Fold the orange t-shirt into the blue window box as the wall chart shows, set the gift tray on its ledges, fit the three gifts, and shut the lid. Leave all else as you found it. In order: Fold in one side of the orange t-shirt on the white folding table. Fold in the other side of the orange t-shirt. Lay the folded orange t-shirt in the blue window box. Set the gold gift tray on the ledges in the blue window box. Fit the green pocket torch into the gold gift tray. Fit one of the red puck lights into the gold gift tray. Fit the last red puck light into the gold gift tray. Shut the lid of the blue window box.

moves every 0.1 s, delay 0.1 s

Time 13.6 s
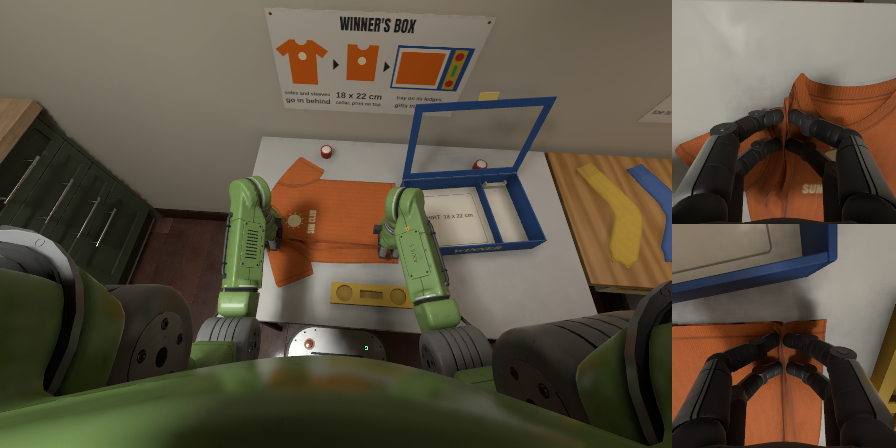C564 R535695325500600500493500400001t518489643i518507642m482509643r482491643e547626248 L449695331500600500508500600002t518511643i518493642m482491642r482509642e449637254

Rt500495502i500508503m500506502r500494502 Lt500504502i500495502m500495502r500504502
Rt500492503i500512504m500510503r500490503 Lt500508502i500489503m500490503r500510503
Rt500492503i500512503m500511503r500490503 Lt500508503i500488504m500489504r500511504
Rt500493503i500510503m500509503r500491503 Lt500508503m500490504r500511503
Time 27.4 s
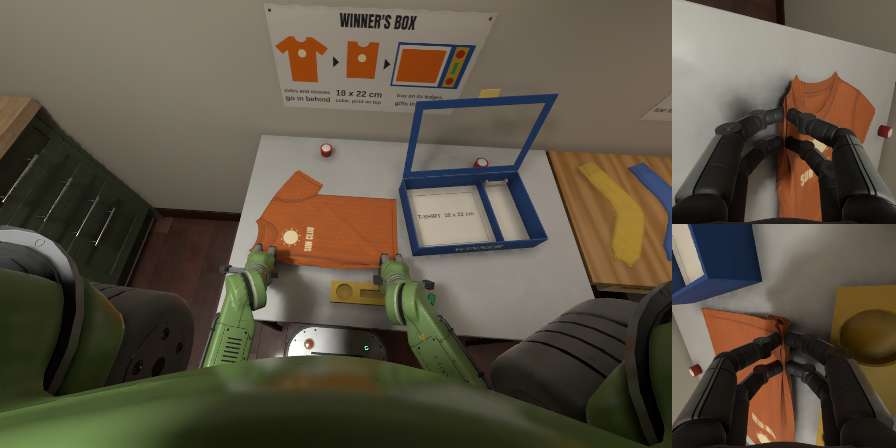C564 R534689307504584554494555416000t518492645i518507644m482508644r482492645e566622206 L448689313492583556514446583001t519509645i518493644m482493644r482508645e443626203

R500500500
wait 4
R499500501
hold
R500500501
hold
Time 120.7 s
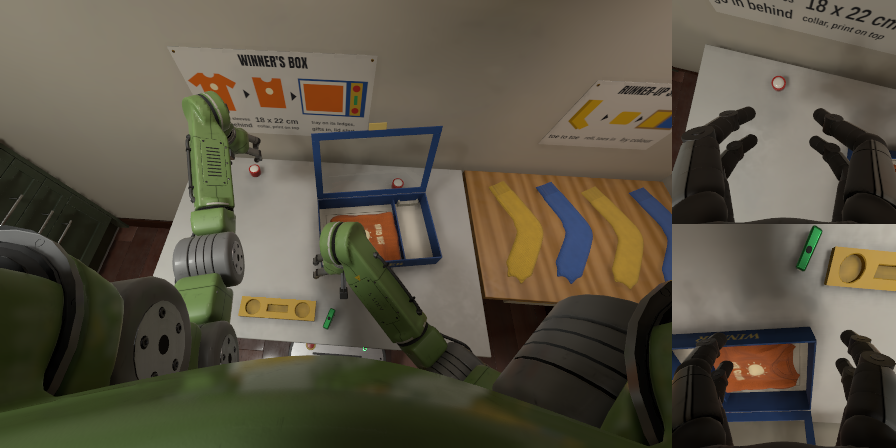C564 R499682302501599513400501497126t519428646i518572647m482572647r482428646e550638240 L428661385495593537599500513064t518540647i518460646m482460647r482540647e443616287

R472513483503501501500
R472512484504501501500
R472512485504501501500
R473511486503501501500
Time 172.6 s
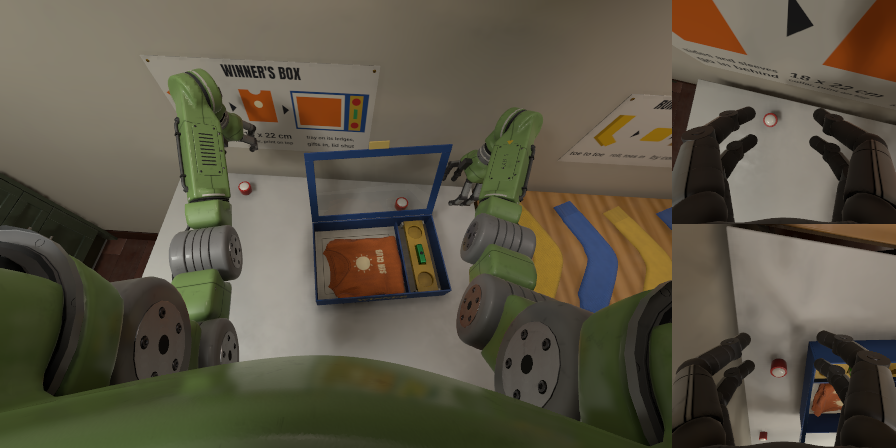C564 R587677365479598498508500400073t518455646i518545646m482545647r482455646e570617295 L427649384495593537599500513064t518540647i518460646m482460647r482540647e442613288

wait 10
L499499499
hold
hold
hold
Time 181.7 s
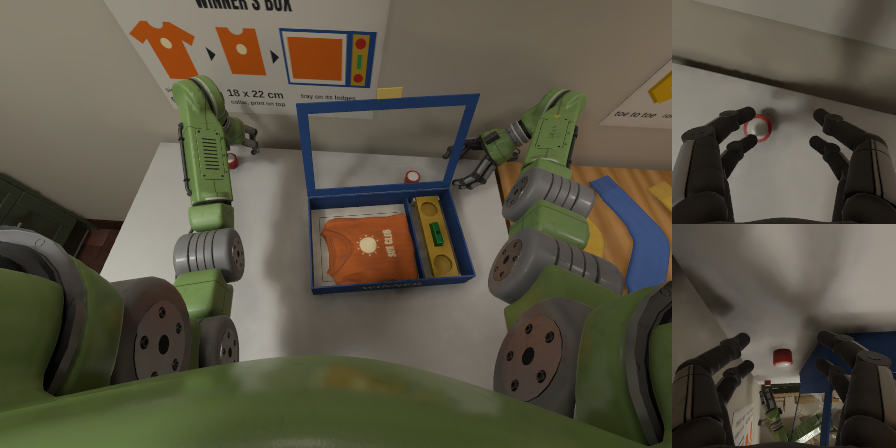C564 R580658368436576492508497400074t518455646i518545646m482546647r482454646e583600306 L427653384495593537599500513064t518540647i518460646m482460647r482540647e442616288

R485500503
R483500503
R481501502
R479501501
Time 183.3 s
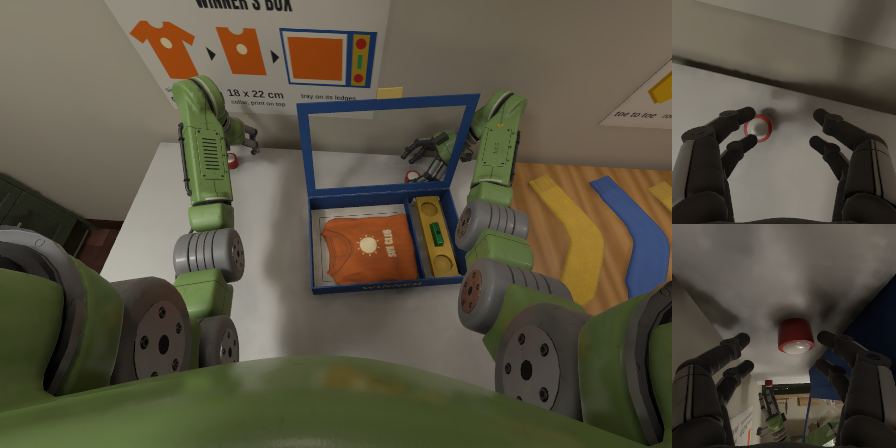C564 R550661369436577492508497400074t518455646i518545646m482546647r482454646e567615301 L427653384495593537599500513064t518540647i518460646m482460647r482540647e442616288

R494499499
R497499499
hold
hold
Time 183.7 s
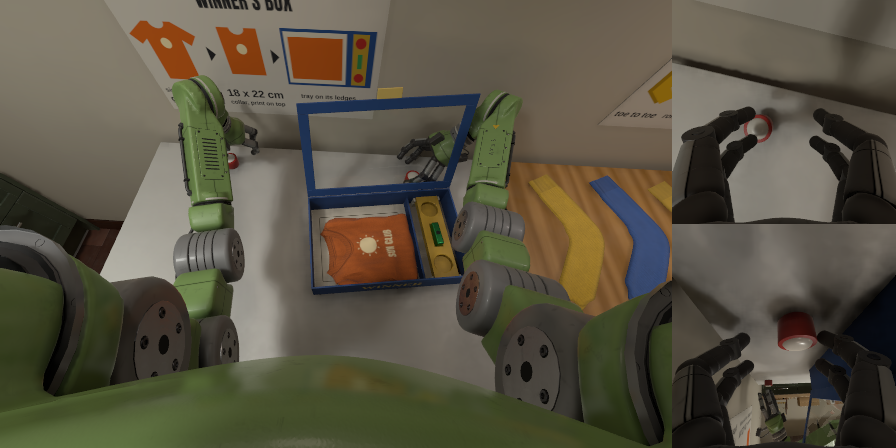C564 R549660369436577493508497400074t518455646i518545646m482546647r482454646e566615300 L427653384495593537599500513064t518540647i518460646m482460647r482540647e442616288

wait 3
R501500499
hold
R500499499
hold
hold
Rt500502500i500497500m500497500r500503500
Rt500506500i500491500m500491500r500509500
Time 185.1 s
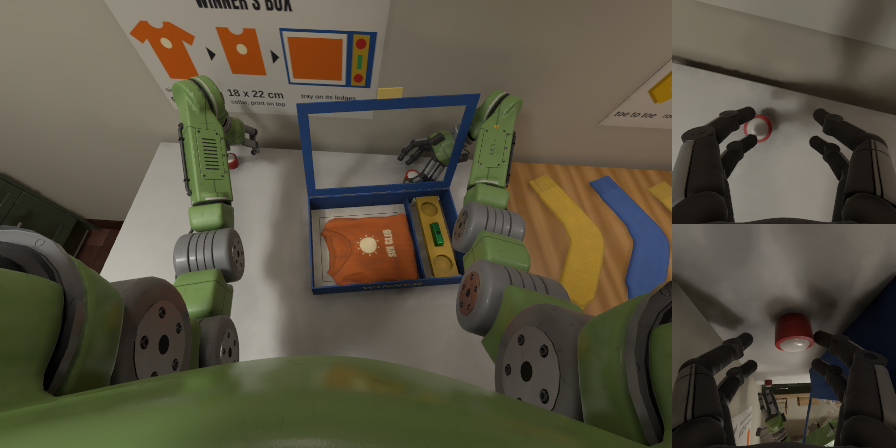C564 R549661369436577493508497400062t518460646i518539646m482540647r482460646e566616300 L427653384495593537599500513064t518540647i518460646m482460647r482540647e442616288

Ri500499500m500498500r500502500
Rt500503500i500495500m500496500r500504500
R501499498t500507500i500490499m500490499r500510499
Rt500501500i500499500m500499500r500501500
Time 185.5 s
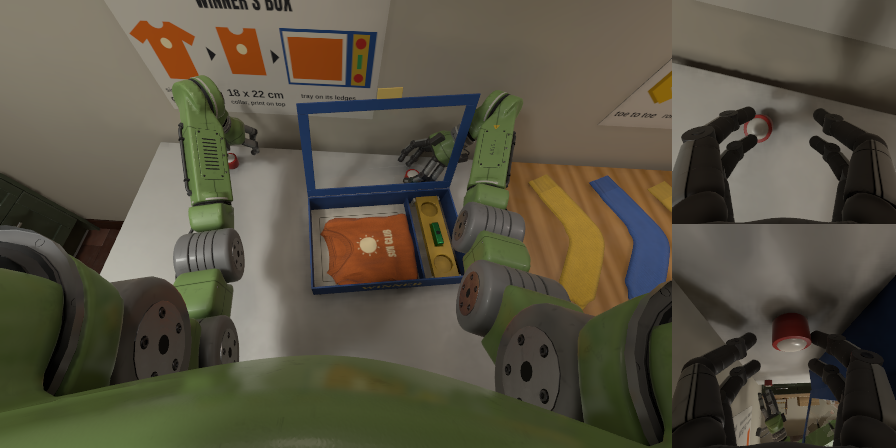C564 R550660369436577493508497400054t518464646i518534646m482535647r482465646e566616300 L427653384495593537599500513064t518540647i518460646m482460647r482540647e442616288

Rt500501500m500501500r500499500
Rt500501500i500502500m500502500r500498500
hold
Rt500502500i500497500m500497500r500503500
R500498498t500502500i500496500m500496500r500504500
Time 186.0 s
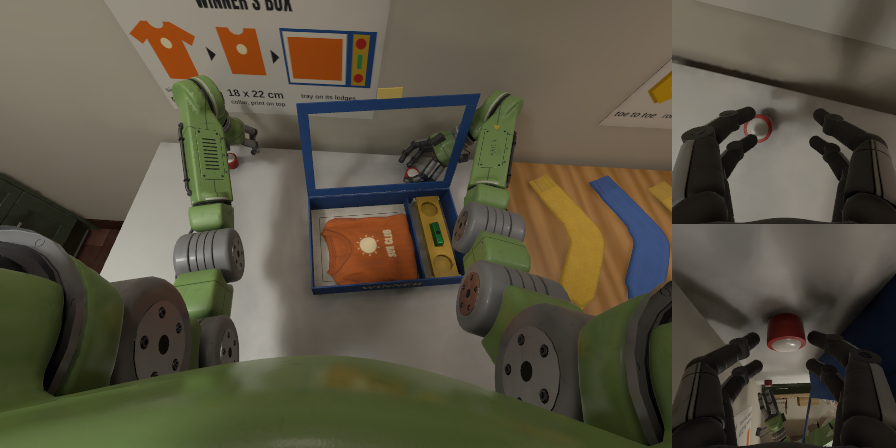C564 R550660369436577493508497400051t518466646i518534646m482534646r482466646e566616300 L427653384495593537599500513064t518540647i518460646m482460647r482540647e442616288

Rt500506499i500491499m500490499r500509499
Rt500501500i500499500m500498500r500501500
Rm500501500
Rt500500501i500501501m500502501r500499501
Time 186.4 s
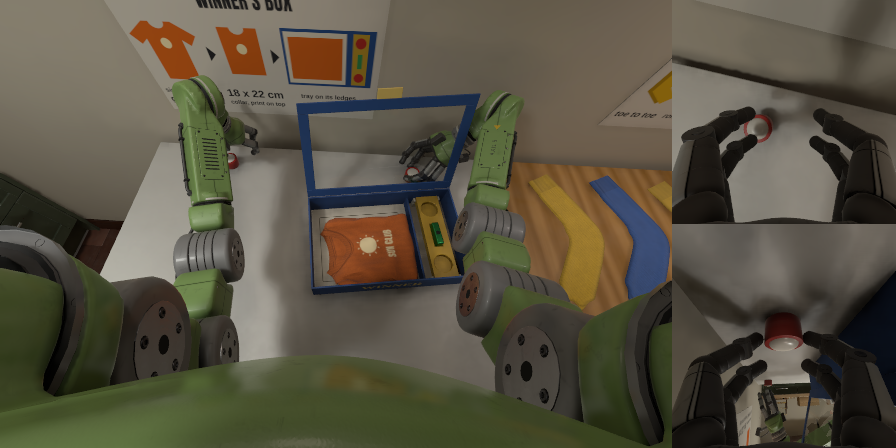C564 R550660369436577493508497400043t518470646i518529646m482528646r482471646e566616300 L427653384495593537599500513064t518540647i518460646m482460647r482540647e442616288

hold
Rt500501500i500500501r500500501
Rt500504499i500494499m500493499r500506499
Rt500503500i500498500m500497500r500503500
Rt500504499i500494498m500494498r500506498
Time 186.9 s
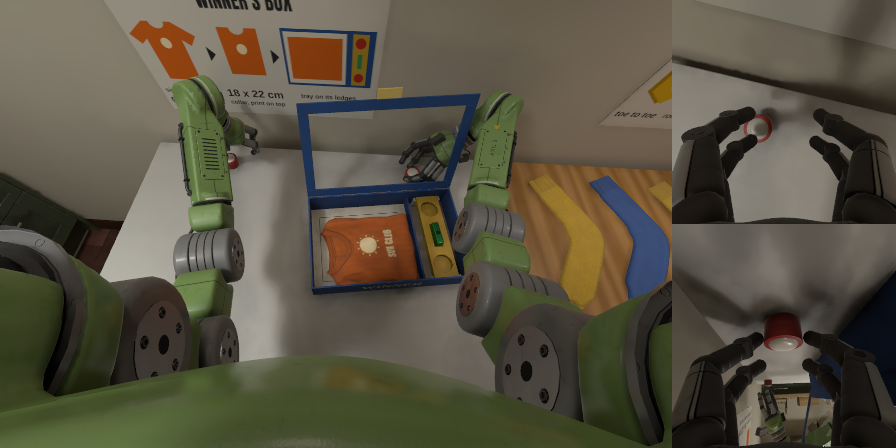C564 R550660369436577493508497400039t518472646i518527646m482526647r482473646e566616300 L427653384495593537599500513064t518540647i518460646m482460647r482540647e442616288

Rt500508498i500489497m500490497r500510497
Rt500512497i500483495m500484495r500516495
hold
Rt500513497i500482496m500491498r500509498
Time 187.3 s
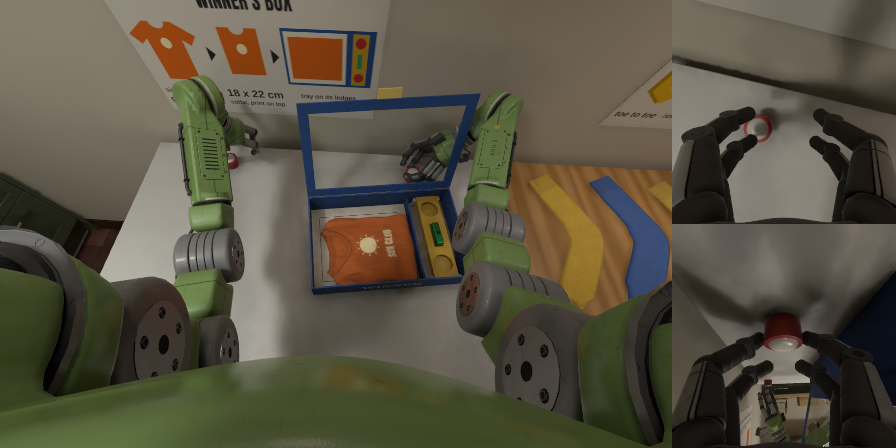C564 R550660369436577493508497400036t518474646i518526646m482515643r482484643e566616300 L427653384495593537599500513064t518540647i518460646m482460647r482540647e442616288

Rt500511497i500484496m500498500r500502500
Rt500508498i500488497m500504502r500496502
Rt500506499i500491498m500507503r500493503
R500498498t500504499i500494499m500509503r500491503
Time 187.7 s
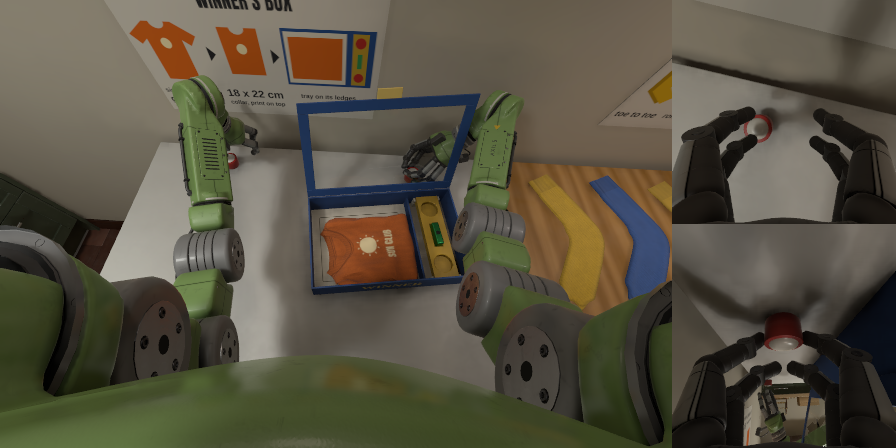C564 R550660369436577493508497400036t518474646i518526646m482512643r482487643e566616300 L427653384495593537599500513064t518540647i518460646m482460647r482540647e442616288

R500496498t500503499i500495499m500508502r500492502
R501495499i500496499m500506501
R504495499t500503499i500497499m500504501r500496501
R509496500t500505499i500494499m500499500r500501500
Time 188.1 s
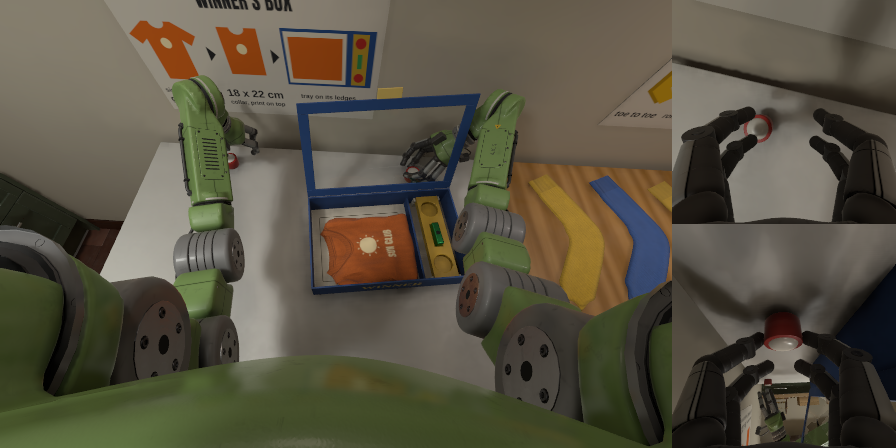C564 R550659369436577493508497400037t518473647i518527647m482521645r482479645e567615300 L427653384495593537599500513064t518540647i518460646m482460647r482540647e442616288

R513497500t500508498i500488497m500494498r500506498
R517498500t500509498i500486497m500492498r500508498
R520499500
R522499500t500507498i500490497m500499500r500501500
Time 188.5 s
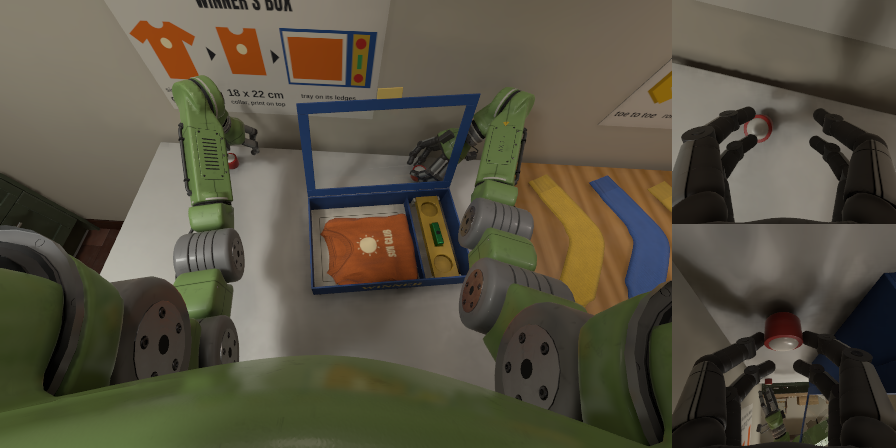C564 R557658369436576493508497400036t518473646i518526647m482516644r482484644e570612302 L427653384495593537599500513064t518540647i518460646m482460647r482540647e442616288

R524498501t500506499i500493498m500504501r500496501
R526498501500500499500t500504499i500494498m500506501r500494501
R526499500t500503499i500495499m500506501r500494501
R525497499i500496499m500505501r500495501
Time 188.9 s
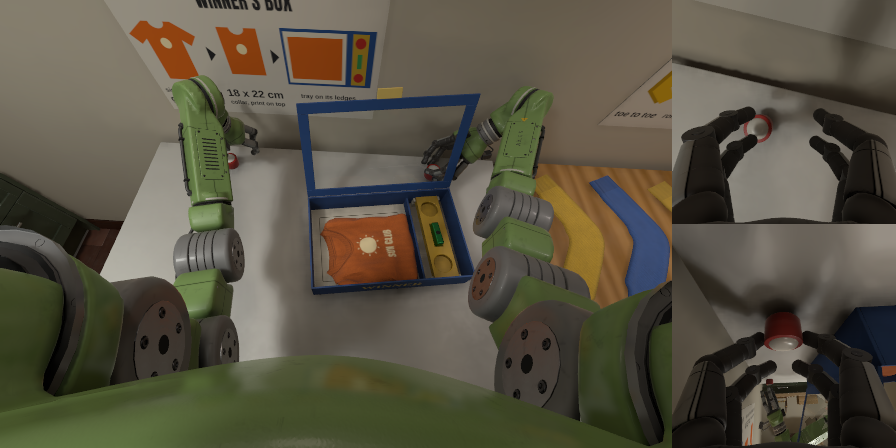C564 R567658370436577492508497400037t518473647i518526647m482519645r482481645e577606305 L427653384495593537599500513064t518540647i518460646m482460647r482540647e442616288

R524495497t500504499i500494499m500501501r500499501
R521491495t500508498i500490497m500495499r500505499
R518487494t500511497i500485496m500490497r500510497
R514483495i500486496m500492497r500508497
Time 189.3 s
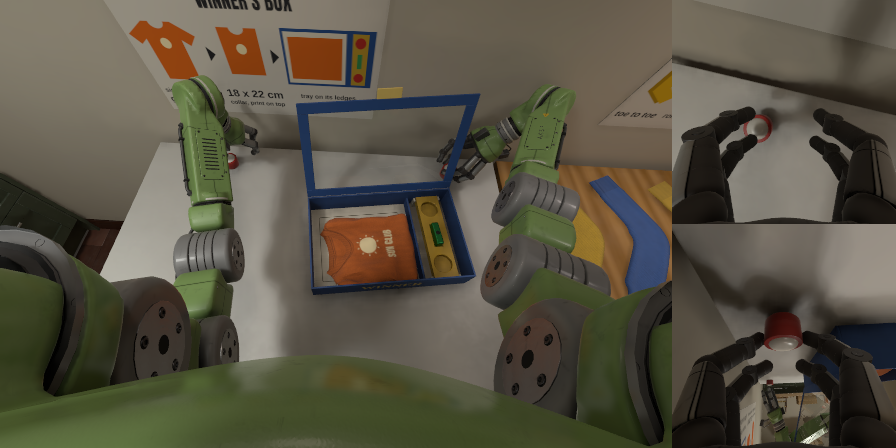C564 R578656369436577492508497400037t518473646i518526646m482519645r482481645e582601306 L427653384495593537599500513064t518540647i518460646m482460647r482540647e442616288

R511480494t500509498i500488497m500497499r500503499
R508479494t500507499i500490498m500503502r500497502
R504479494t500505499i500493498m500506502r500494502
R502480495t500504499i500494499m500506502r500494502
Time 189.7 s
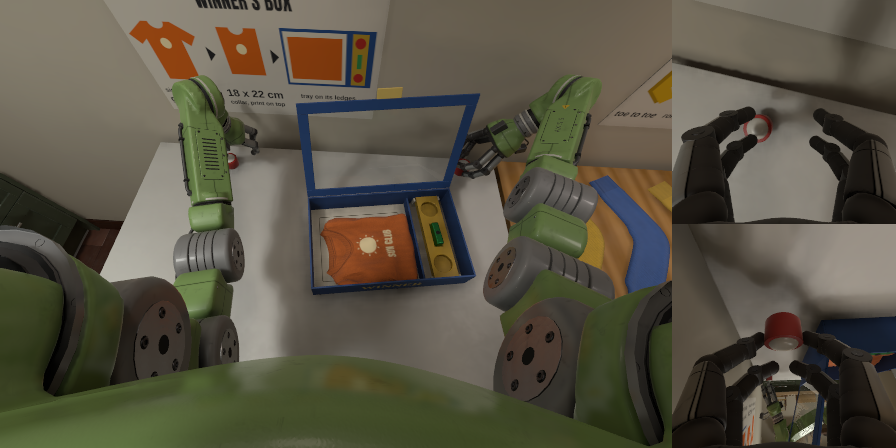C564 R582648368437577493508497400036t518474647i518526647m482515644r482485644e584597305 L427653384495593537599500513064t518540647i518460646m482460647r482540647e442616288

R501482496i500495499m500505501r500495501
R500486496t500503499i500496499m500504501r500496501e501486501 Le500501502
R500490497m500503501r500497501
R500493498
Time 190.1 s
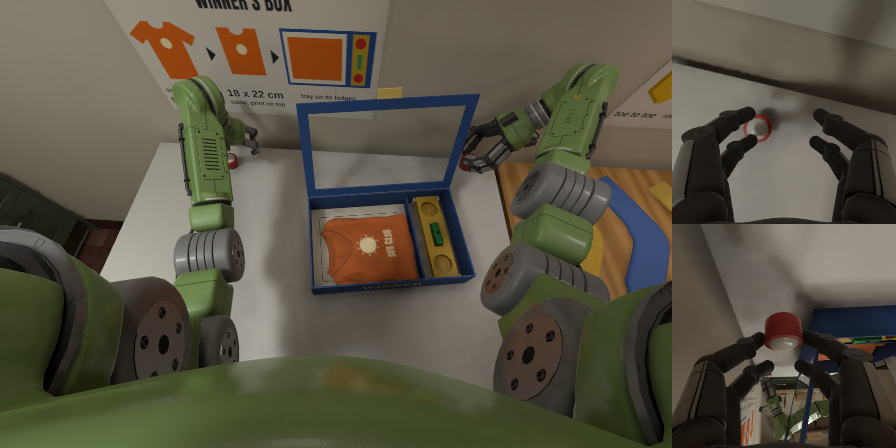C564 R583642367437577493508497400037t518473647i518527647m482521646r482479645e584592304 L427653384495593537599500513064t518540647i518460646m482460647r482540647e442617288

Rt500505499i500492499m500498500r500502500
Rt500506499i500490498m500496499r500504499
hold
Ri500492498m500499499r500501499
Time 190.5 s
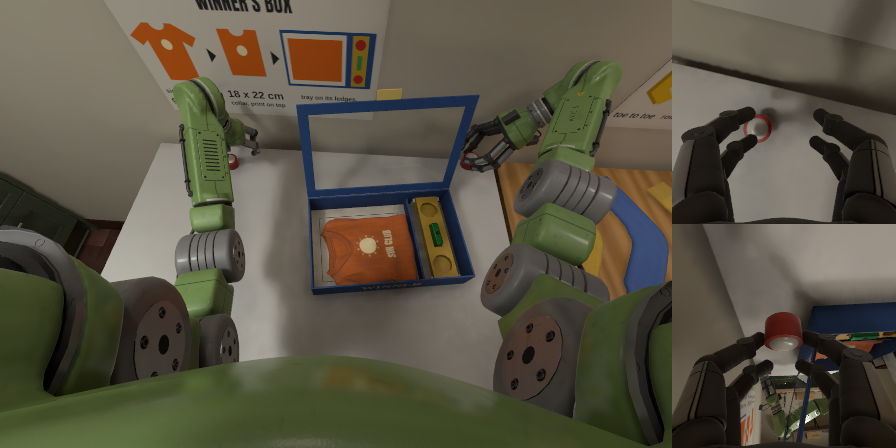C564 R583641367436577492508497400037t518473647i518526647m482520646r482480645e584592304 L427653384495593537599500513064t518540647i518460646m482460647r482540647e442617288

Rt500505499i500494499m500501500r500499500
Rt500504499i500495499m500503501r500497501
R498499498i500496499m500503501r500497501
Rt500503499m500503501r500497501
Ri500496499
Ri500496499m500502500r500498500
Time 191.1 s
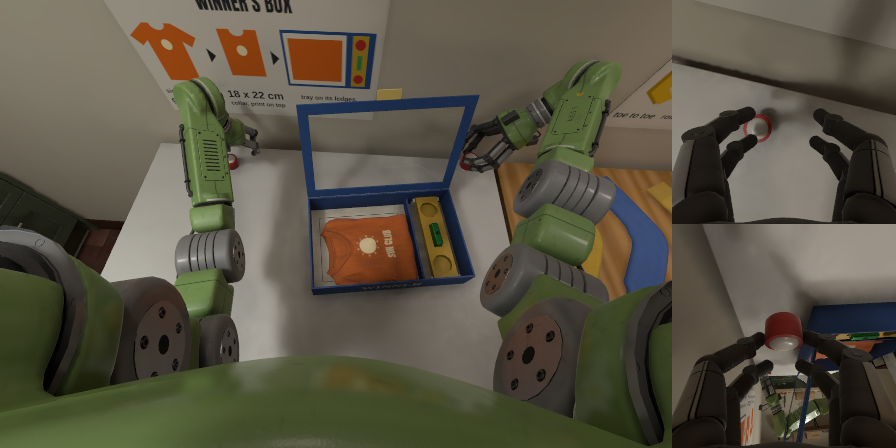C564 R583641366436577492508497400038t518473647i518527647m482523646r482477646e584592304 L427653384495593537599500513064t518540647i518460646m482460647r482540647e442617288

Rm500501500r500499500
Rt500505499i500493498m500498499r500502499 Lt500499500i500501500m500501500
Rt500506499i500490498m500495499r500505499 L498499499499497499500
Rt500507499m500494499r500506499 L497499499498494499500r500499500
Rm500496499r500504499 L496499498497493498500
Rt500505498i500493498m500500499r500500499 L496499498497492498500t500499500i500501500m500501500
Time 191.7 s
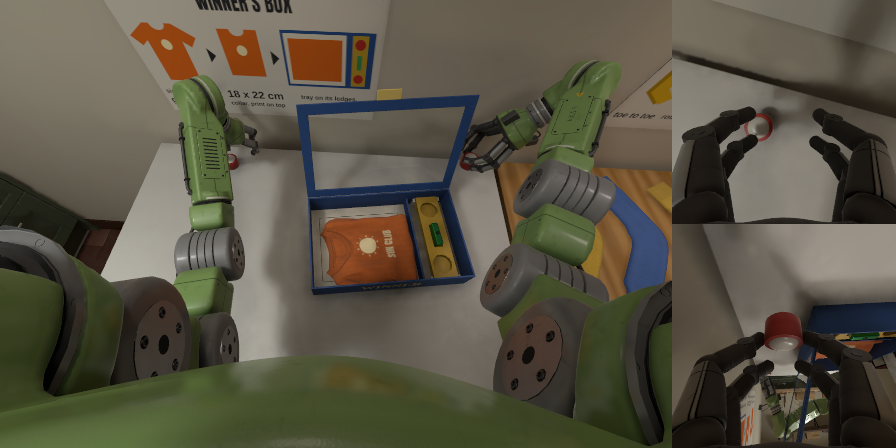C564 R583641367436577492508497400037t518474647i518526647m482518645r482482645e584592304 L427654384494594534598499519063t518539647i518461646m482460647r482540647e442616290

Rt500504499i500494499m500503501r500497501 L495499499497491498500
Rt500503499i500495499m500504501r500496501 L495499498496490497500r500499500
Rm500504501r500496501 L494499498496489497500m500501500
Ri500496499 L494500498495488497500
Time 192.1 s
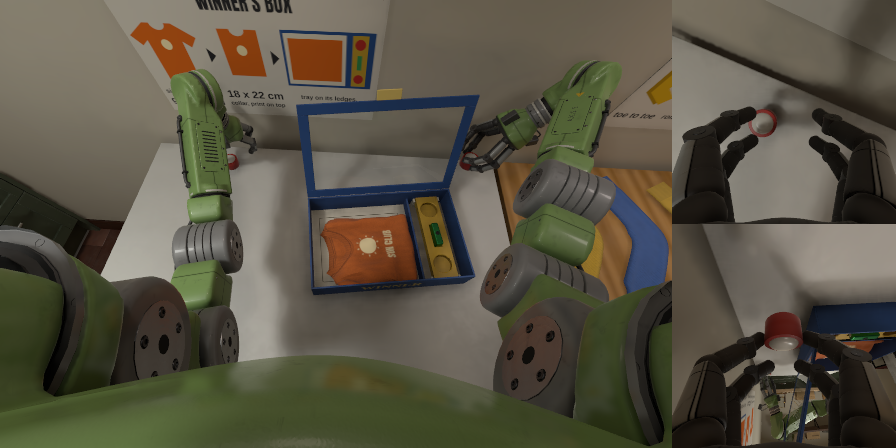C564 R583641366436577492508497400037t518473647i518527647m482520646r482479645e584592304 L425653384493596528594497533061t518539647i518461646m482461647r482539647e441614293

Rt500503499 L493500498495488497500t500496499i500506499m500506499r500494499
Ri500495499 L492499498496488497500t500499500i500501500m500501500r500499500
Rt500505499i500493498m500498500r500502500 L493500498495487497500t500496500i500505500m500505500r500495500
R499498498t500506499i500490498m500496499r500504499 L494501498495487497500t500500501i500499500m500499500r500501500
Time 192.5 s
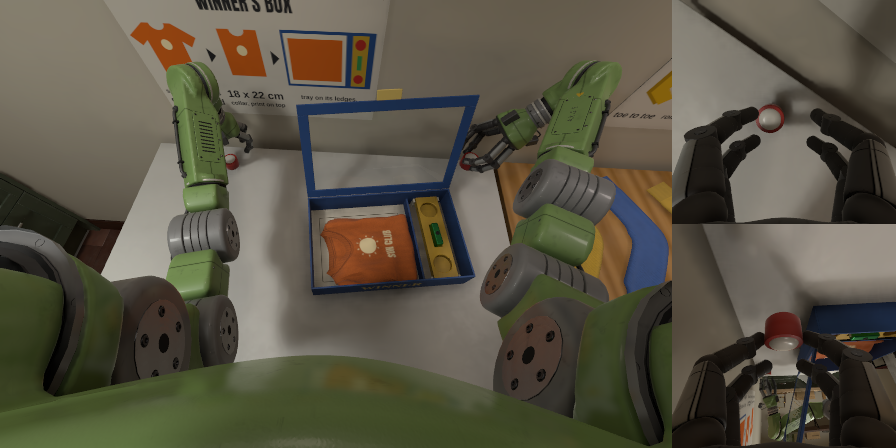C564 R583641366436577492508497400038t518473647i518527647m482522646r482478646e584592304 L422654383493598520586495550057t518537646i518464646m482464647r482536646e439611297

Rt500507499m500495499r500505499 L494501498495488497500i500499500r500501500
Ri500491498m500497499r500503499 L494501498495488497500t500501500i500499500
Rt500505498i500493498m500501500r500499500 L494501498496488497500
Rt500504499i500494499m500503501r500497501 L495501499496488497500m500501500r500499500
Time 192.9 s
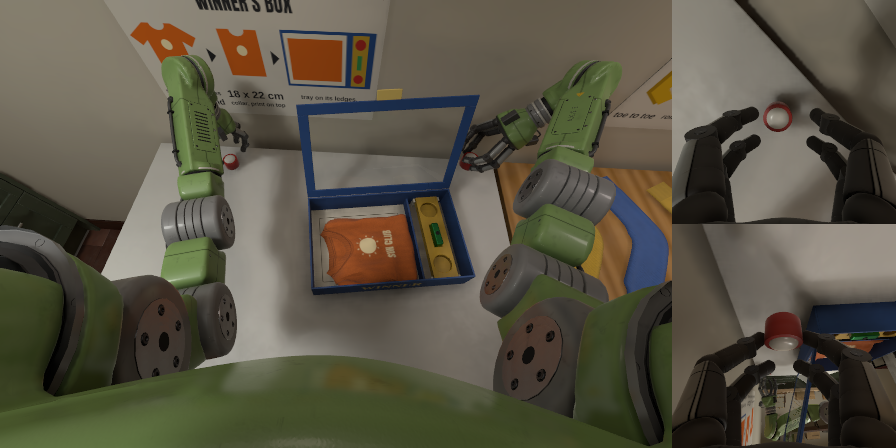C564 R583641366436577492508497400037t518474647i518526647m482518645r482482645e584592304 L419655382495599511575496566056t518536647i518464646m482464646r482536646e437608301

Rt500503499i500495499 L496502499496489497500m500501500r500499500
Ri500496499m500503501r500497501 L496502499496489498500t500499500i500501500
L497502498496490498500
Rt500503499i500497499m500502500r500498500 L498501499497491498500
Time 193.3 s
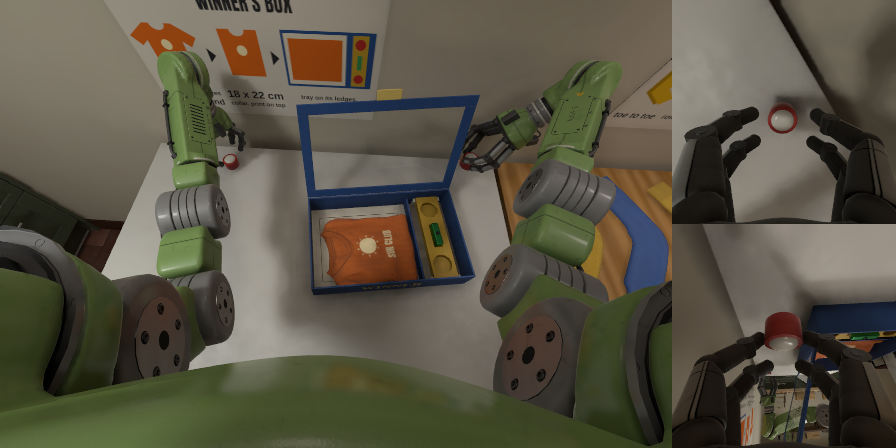C564 R583641366436577492508497400037t518473647i518527647m482521646r482479646e584592304 L418656382498600504562498578056t518536647i518464646m482464647r482536646e436605305

L499502499497493498500m500501500r500499500
Ri500495499 L500502499498494498500
Rt500505499i500491498m500496499r500504499 L500505499
Rt500507498i500488497m500493498r500507498 L500509498500499500500
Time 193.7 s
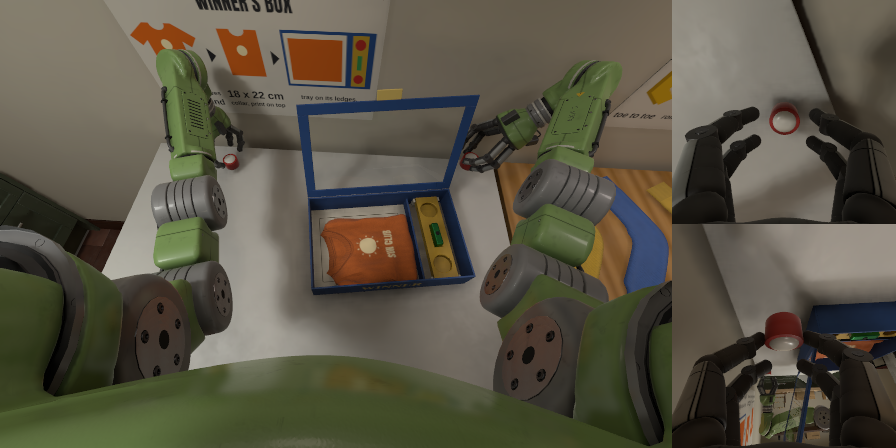C564 R583641366436577492508497400038t518473647i518527647m482523646r482477646e584592304 L418657382500600500553500584055t518535647i518465646m482465647r482535646e435604307

Rt500508498i500487497m500493498r500507498 L499511498
Ri500489497m500496499r500504499 L499511499
Rt500506499i500492498m500501501r500499501 L500508499
Rt500505499i500494498m500504501r500496501 L500506499
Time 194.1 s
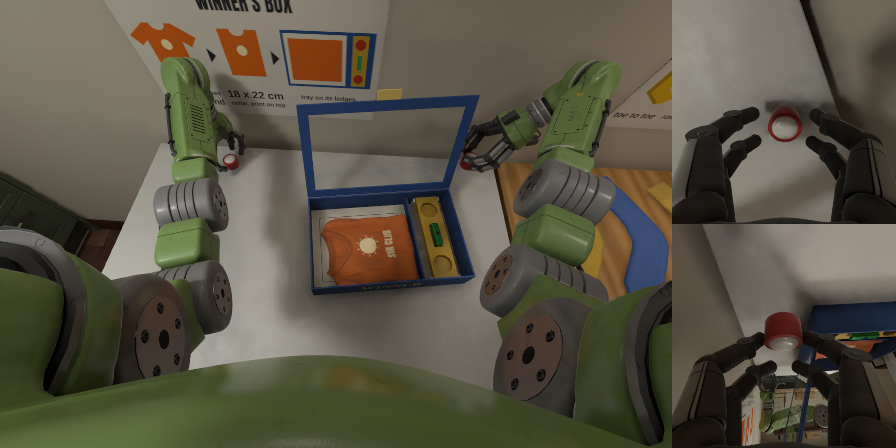C564 R583641366436577492508497400036t518473647i518526647m482516644r482484644e584592304 L418662382500600500553500585055t518535647i518465646m482465647r482535646e435606307

Rt500504499i500495499m500505501r500495501 L500504499
Ri500495499m500504501r500496501 L500502499
Rt500503499i500496499m500503501r500497501
Rt500504499i500495499m500501500
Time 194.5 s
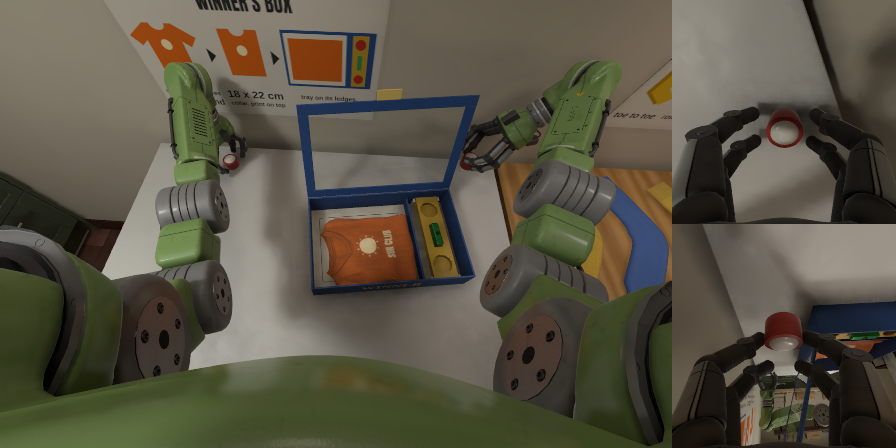C564 R583641366436577492508497400037t518473647i518527647m482521646r482478646e584592304 L418664382500600500553500585055t518535647i518465646m482465647r482535646e435607307

Rt500505499i500493499m500499500r500501500
Rt500506499i500491498m500497499r500503499
hold
Rt500505499i500492498
Rt500504499i500494499m500501501r500499501 L501500498
Ri500495499m500503501r500498501
Rt500503499r500497501
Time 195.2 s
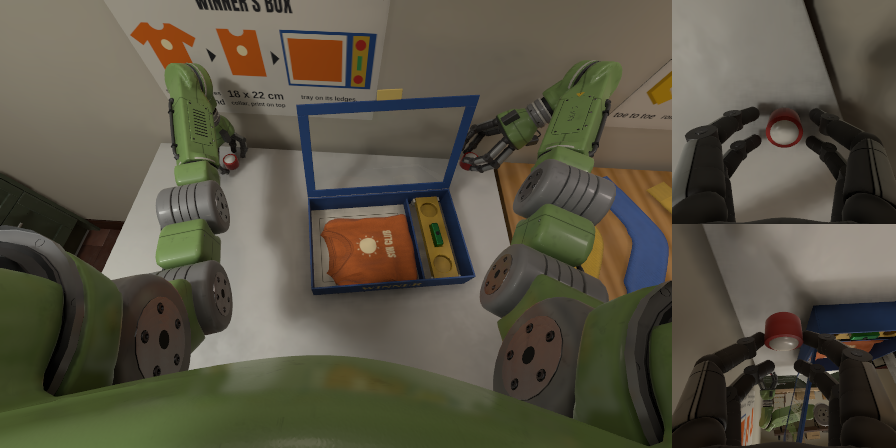C564 R583641366436577492508497400037t518474647i518527647m482521646r482479646e584592304 L418664382500600500553500585055t518535647i518465646m482465647r482535646e435607306

Ri500496499m500503500 L500499499
Rr500498500
hold
Rt500504499i500493498m500498499r500502499 Lt500495500i500505500m500504500r500496500
Rt500506499i500490498m500495499r500504499 L500499499t500496499m500506499r500495499
Rt500507498i500489497m500494499r500506499 L500498499t500498500i500501500m500502500r500498500
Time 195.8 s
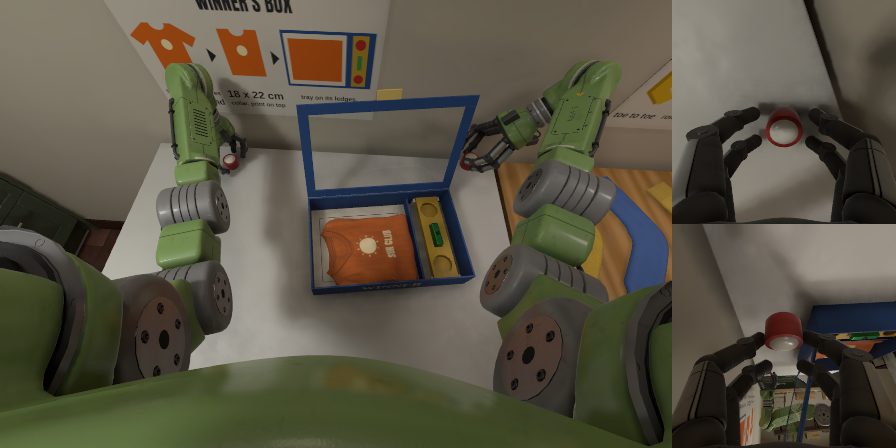C564 R583641366436577492508497400037t518473647i518527647m482521645r482479645e584592304 L418664382500600500553500585049t518532647i518468646m482468646r482533646e435607307

Lt500495500i500505500m500505500r500495500
Ri500491498m500499500r500501500 Lt500498500i500503500m500503500r500497500
Rt500505499i500493499m500502501r500498501 Lt500493498i500510498m500510498r500491498
Rt500504499i500495499m500504501r500496501 Lt500498500i500502500m500502500r500498500
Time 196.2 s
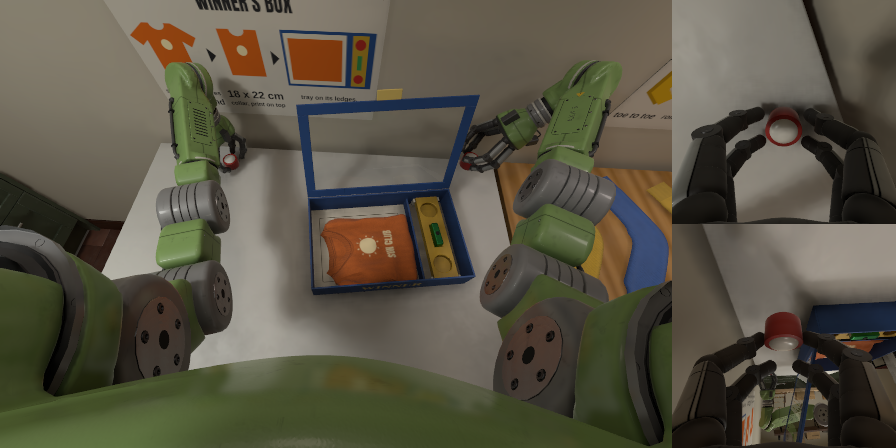C564 R583641366436577492508497400037t518474647i518527647m482518645r482482645e584592304 L418663382500600500553500585040t518528646i518472646m482473646r482528646e435607307

Rt500503500i500495499m500504501r500496501 Lt500496499i500505499m500505499r500495499
Ri500496499m500503501r500496501 Lt500501501i500500501m500499501r500500501
Rm500503500 Lt500500501m500501500
Rt500503499m500502500r500498500 Lt500496499i500506499m500506499r500494499
Ri500497499 Lt500500501i500499500m500499500r500501500
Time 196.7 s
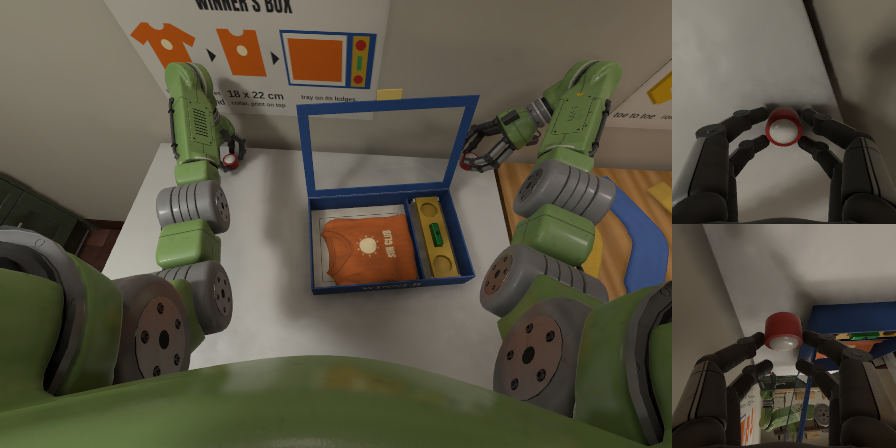C564 R583641366436577492508497400038t518473647i518527647m482522646r482478646e584592304 L418663382500600500553500585036t518526646i518475646m482475646r482525646e435607307

Rr500499500 Lt500496499i500506499m500505499r500494499
Ri500496499 Lt500500501i500498501m500498501r500501501
Rt500504499i500492499m500497500r500503500 Lt500496500i500503501m500502501r500497501
Rt500505499i500490498m500496499r500504499 Lt500496501i500503501m500502501r500497501
Rt500506499m500496499r500504499 Lt500496500
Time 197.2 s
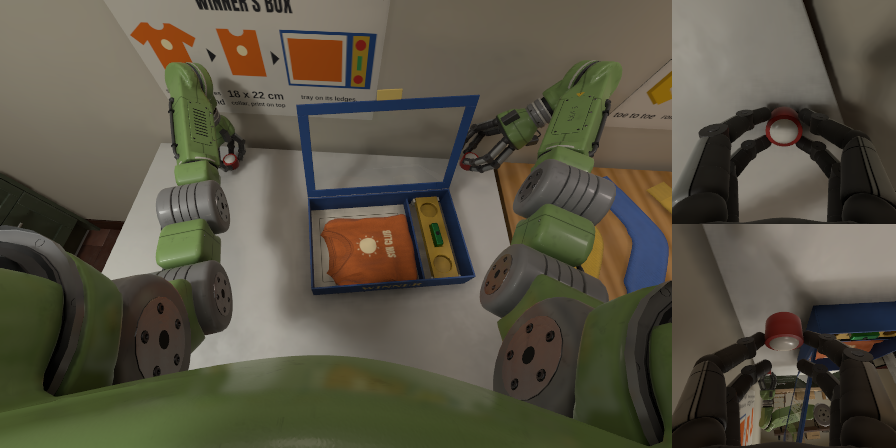C564 R583641366436577492508497400037t518473647i518527647m482522646r482478646e584592304 L418663382500600500553500585028t518522646i518478646m482478646r482522646e435607307

Rt500505498i500493498m500499499r500501499 Lt500495500i500501500m500504500r500495500
Rt500504499i500494499m500501501r500499500 Lt500497499i500504499m500503499r500497499
Ri500495499m500503501r500498501 Lt500494498i500511497m500509497r500491497
Ri500496499r500497501 Lt500490496i500517494m500516494r500485494
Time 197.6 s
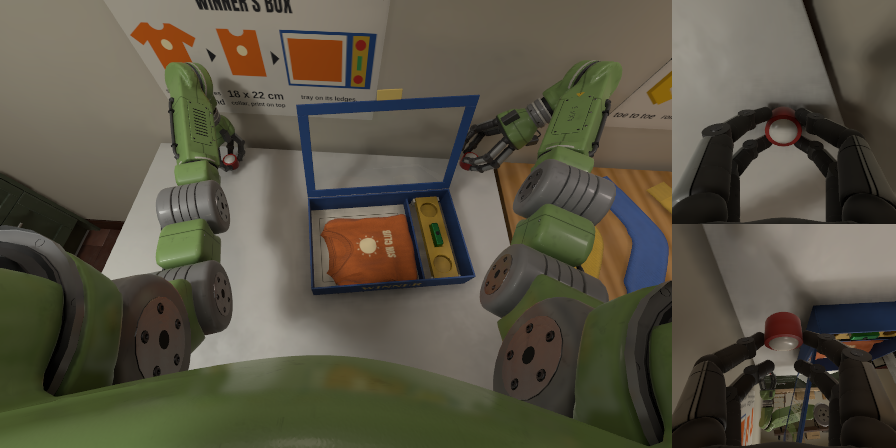C564 R583641366436577492508497400037t518473647i518527647m482520645r482480645e584592304 L418663382500600500553500585024t518519647i518479647m482479647r482520647e435607307

Rt500503499 Lt500489496i500518493m500517494r500484494
Ri500496499m500502500 Li500516494m500515495
Rm500501500
Rt500504499i500493498m500498499r500502499
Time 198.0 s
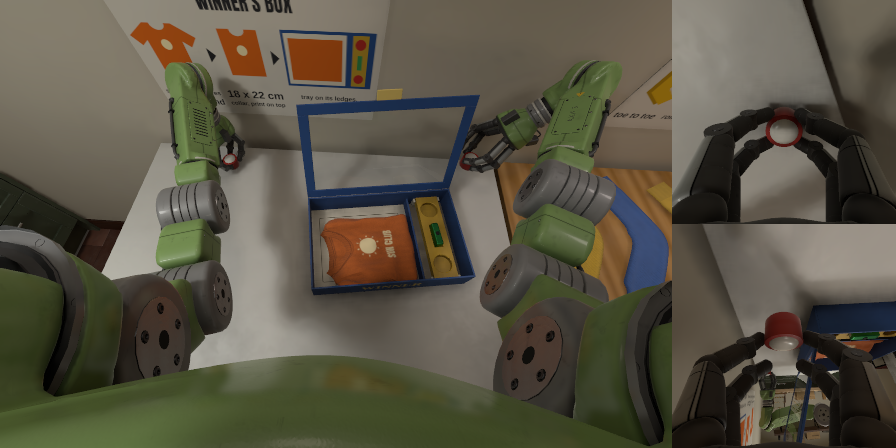C564 R583641366436577492508497400038t518473647i518527647m482523646r482477646e584592304 L418663382500600500553500585021t519518646i518482646m482482646r482519646e435607307

Rt500507499i500490498m500495499r500505499
Rt500508498i500489497m500494498r500506498
Rt500511497i500484495m500490497r500509497 L500498499
Rt500513496i500481494m500489496r500510496 L500496499
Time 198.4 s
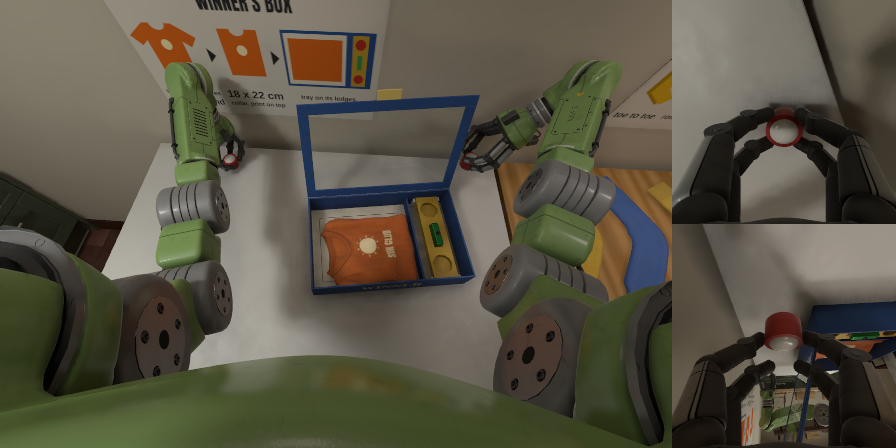C564 R583641366436577492508497400036t518474647i518526647m482516644r482484644e584592304 L418663382500600500553500585021t519518646i518482646m482482646r482519646e435607307

Rt500514496i500480494r500509497 L500492499
Rm500495499 L500489498
Rr500502500 L499485498
L499482497
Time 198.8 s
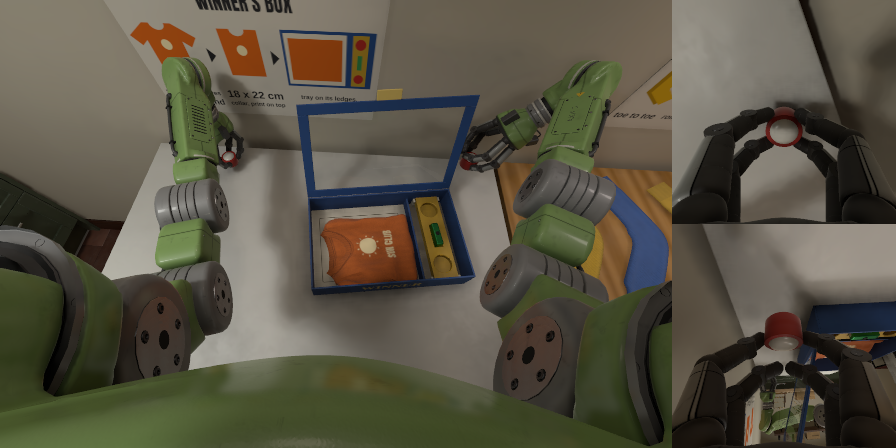C564 R583641366436577492508497400035t518474647i518526647m482508642r482492641e584592304 L418659382500600500553500585021t519518646i518482646m482482646r482519646e435605307

L499478496
Rt500513496i500482494m500501500 L500477495
L499476494
Ri500483495r500499500 L499476493
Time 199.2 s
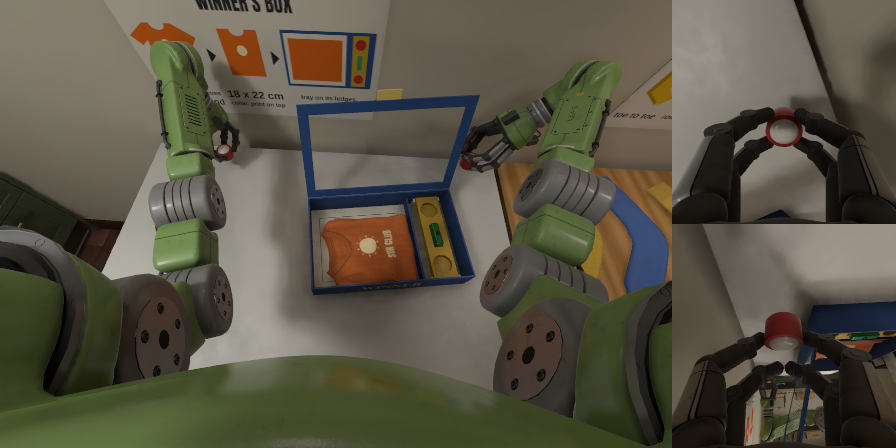C564 R583641366436577492508497400035t518474647i518526646m482509642r482492642e584592304 L418648380500600500553500585021t519518646i518482646m482482646r482519646e435601306

L499478493
L499482492
L499487492
Ri500482495 L499491494
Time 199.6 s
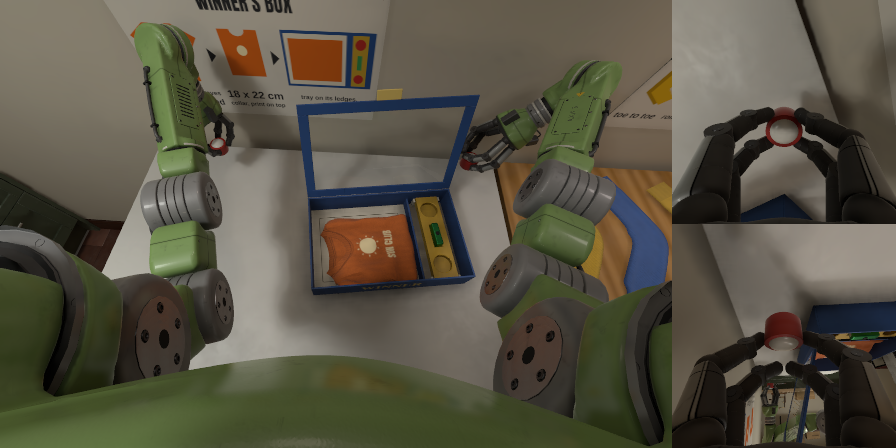C564 R583641366436577492508497400035t518474647i518526646m482509642r482491642e584592304 L418642377500600500553500585021t519518646i518482646m482482646r482519646e435598304

L500494497
Ri500481494m500499500r500501500 L500497498
hold
hold
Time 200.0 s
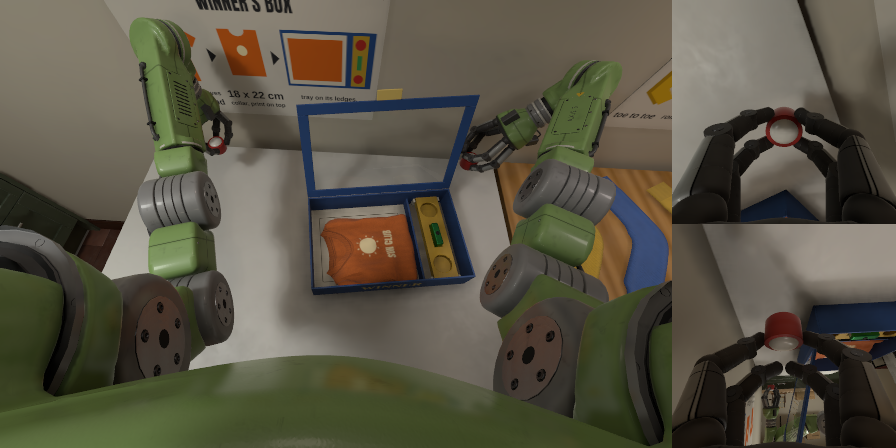C564 R583641366436577492508497400035t518474647i518526647m482508642r482491642e584592304 L418640377500600500553500585021t519518646i518482646m482482646r482519646e435597304

B499500500
B492498500
Ri500482495m500501500r500499500 B480494499
B466489499
B455486499
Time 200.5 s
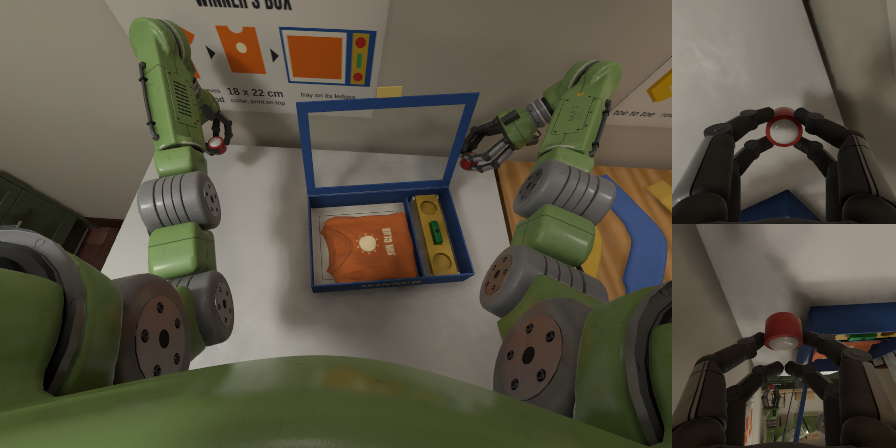C564 R583641365437577492508496400035t518474647i518526647m482508642r482491642e585591300 L418641375500600499553500585021t519518646i518482646m482482646r482519646e436597300

B447484499
B444483498
B446483498
B451485499
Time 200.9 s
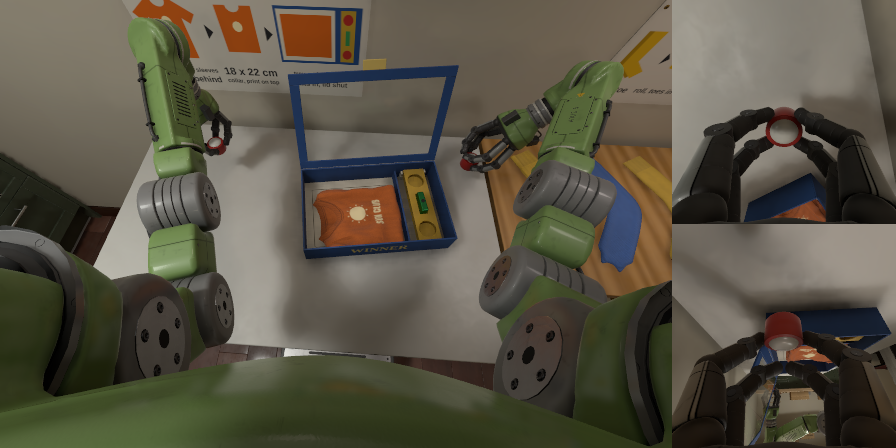C564 R583640367436577493508497400036t518474647i518526647m482509642r482491642e584592302 L418639377500600500553500585021t519518646i518482646m482482646r482519646e436597302

Ri500481494r500501500 B460488499
B472491499
B486495500
hold
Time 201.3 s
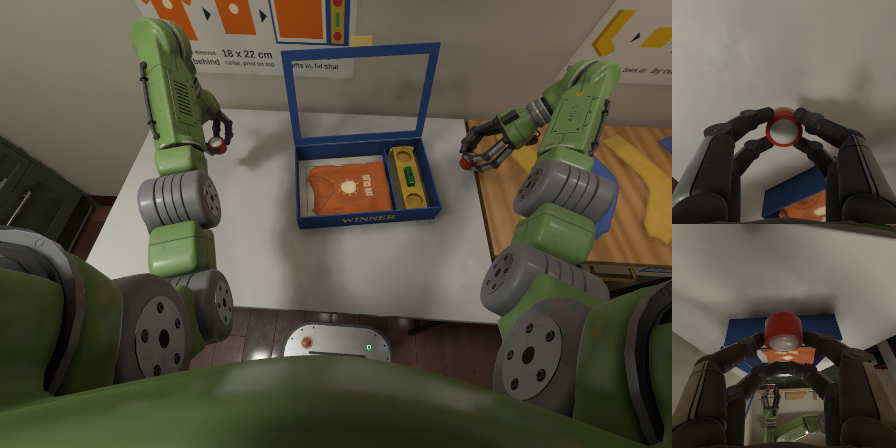C564 R583640368436577493508497400035t518474647i518526647m482509642r482491642e584592306 L418640378500600500553500585021t519518646i518482646m482482646r482519646e435597306

hold
hold
hold
hold
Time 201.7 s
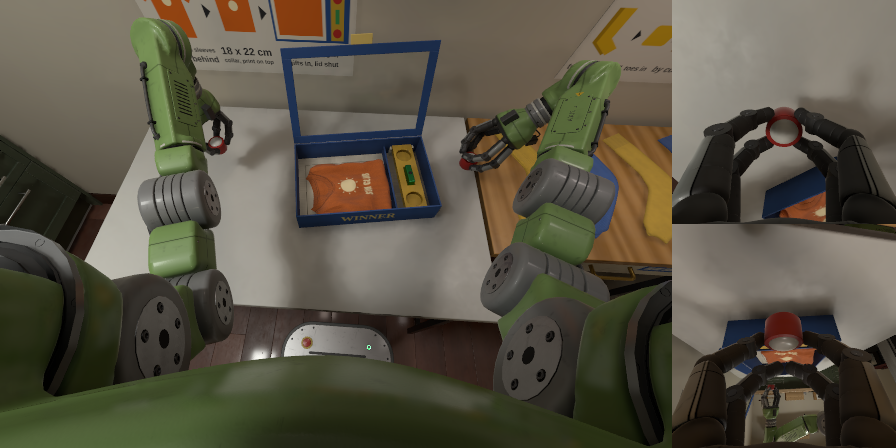C564 R583641366437577492508496400035t518474647i518526647m482509642r482491642e584592303 L418641377500600500553500585021t519518646i518482646m482482646r482519646e435597303

Ri500482495r500499500
hold
hold
hold
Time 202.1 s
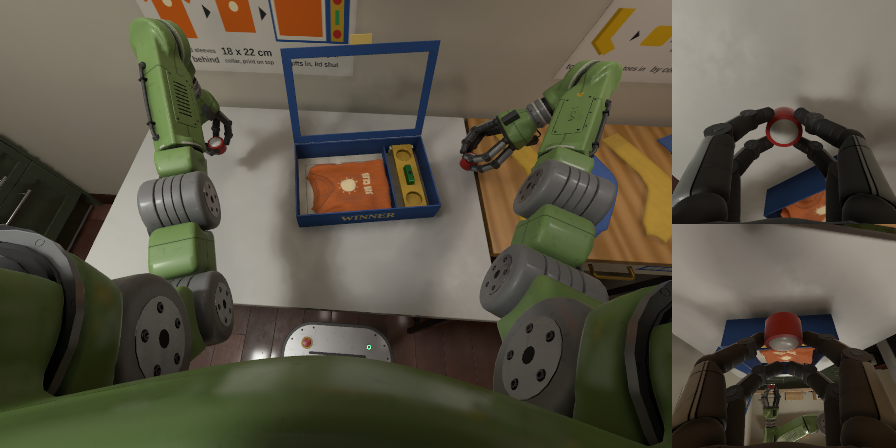C564 R583641367436577492508497400036t518474647i518526647m482509642r482491642e584592305 L418640377500600500553500585021t519518646i518482646m482482646r482519646e435597304

hold
R498498498500502499500
R496497497500505497500
R494496498500506496500i500481494m500499500r500501500
